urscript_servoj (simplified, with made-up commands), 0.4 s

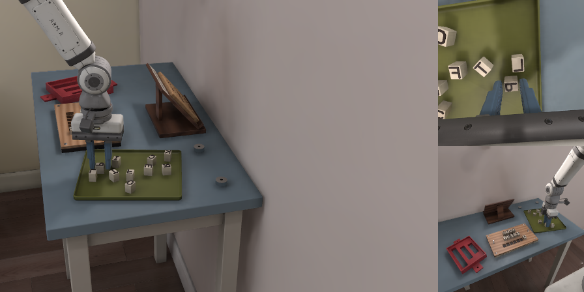R joints 9 25 126 0 30 97, 472 -64 888, 0 0 -100, -96 27 0, 26. Torso joints 496. Base. Camera 368 -1226 1596, 28 82 -49, 95 -30 5
servoj([0.1522, 0.4287, 2.1929, -0.0067, 0.5224, 1.7013])
rq_move(195)
set_torso([0.496])
set_base([0.000, 0.000, 0.0000])

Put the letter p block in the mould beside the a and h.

servoj([0.1515, 0.4324, 2.1926, -0.0070, 0.5202, 1.7020])
rq_move(228)
